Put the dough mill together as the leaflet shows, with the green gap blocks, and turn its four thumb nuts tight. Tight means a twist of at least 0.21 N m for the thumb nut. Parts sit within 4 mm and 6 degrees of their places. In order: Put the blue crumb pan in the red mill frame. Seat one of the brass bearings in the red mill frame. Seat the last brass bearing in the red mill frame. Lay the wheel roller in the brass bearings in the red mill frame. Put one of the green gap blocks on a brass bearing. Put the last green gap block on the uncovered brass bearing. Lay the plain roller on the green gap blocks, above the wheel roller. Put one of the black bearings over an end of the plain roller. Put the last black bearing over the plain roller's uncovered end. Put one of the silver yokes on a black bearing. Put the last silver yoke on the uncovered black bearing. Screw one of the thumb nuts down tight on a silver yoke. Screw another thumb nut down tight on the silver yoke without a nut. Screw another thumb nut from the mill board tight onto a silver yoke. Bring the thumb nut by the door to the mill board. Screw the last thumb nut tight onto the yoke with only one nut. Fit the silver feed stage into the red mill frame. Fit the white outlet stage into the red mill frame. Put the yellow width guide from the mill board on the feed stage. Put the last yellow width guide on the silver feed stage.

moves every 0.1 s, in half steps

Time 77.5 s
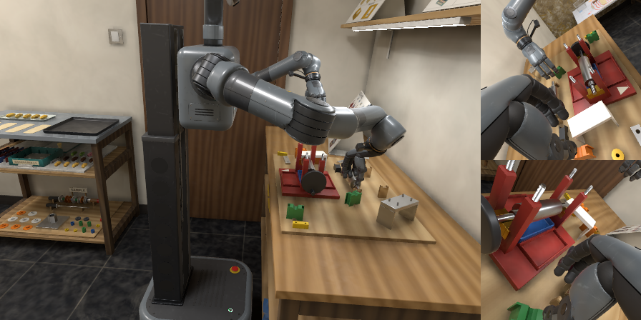C521 R602610494501600501469499595043t517517623i526577625m506577625r485577621e542542422 L580574582500600500479500598030t517477623i526430625m506430625r485430621e503557641

R490514444498452502500
R493512457497464503500
R496508472497478503500
R497504487498488502500
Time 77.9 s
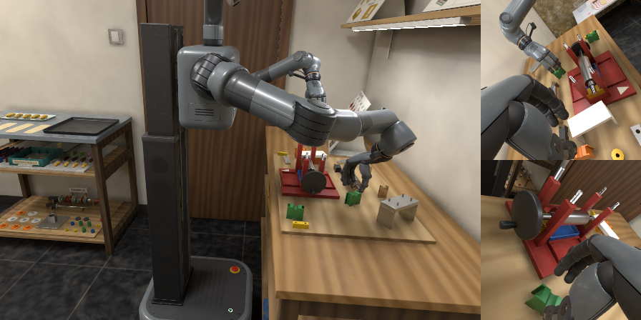C521 R600612486500600501448499585043t517517623i526577625m506577625r485577621e543543423 L580574582500600500479500598030t517477623i526430625m506430625r485430621e503557641

hold
hold
hold
R500512498t500505500i499494499m500495500r500495500
R500524498
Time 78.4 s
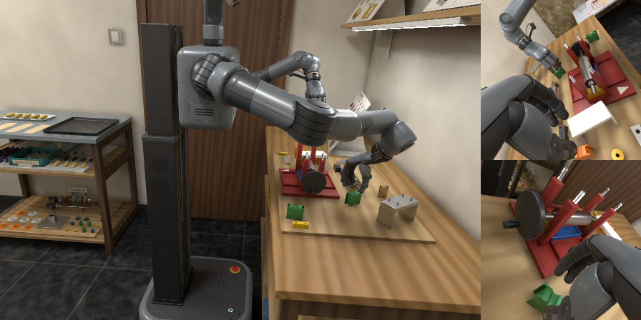C521 R600612486500600500447500585041t517518623i526575625m506576625r485576621e544543424 L580574582500600500479500598030t517477623i526430625m506430625r485430621e503557641

R498530500t500505500i499494500m500495500r500495500
R498528500t500504500i500496500m500495500r500495500e501506504
R500522500t500504500i500496500m500495500r500495500
R500512500t500504500i500495500m500495500r500495500
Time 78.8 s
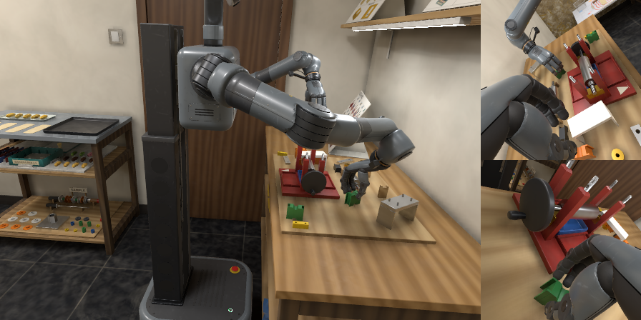C521 R600618486500600500447500585029t517524624i525569625m506569625r485569621e544545425 L580574582500600500479500598030t517477623i526430625m506430625r485430621e503557641

R500506500t500504500i500495500m500495500r500495500
Rt500504500i500495500m500495500r500495500
Rt500504500i500495500m500495500r500495500
Rt500500499i500499500m500499500r500495500
